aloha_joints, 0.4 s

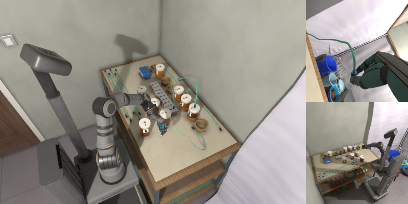R joints -75 26 -43 110 -41 83 108, 392 61 238, -12 -50 -85, 42 -81 41, 0, tips 12 39 103, 12 59 105, 6 38 53. Torso joints 566. Base. Camera 58 -501 1187, 30 61 -73, 90 -43 0
[-1.318, 0.454, -0.755, 1.916, -0.708, 1.452, 1.883, 0.00, 0.012, 0.039, 0.103, 0.012, 0.059, 0.105, 0.006, 0.038, 0.053, 0.566, 0.000, 0.000, 0.000]

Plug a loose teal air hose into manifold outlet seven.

[-1.317, 0.454, -0.755, 1.917, -0.708, 1.451, 1.885, 0.00, 0.015, 0.060, 0.092, 0.016, 0.037, 0.097, 0.006, 0.038, 0.052, 0.566, 0.000, 0.000, 0.000]
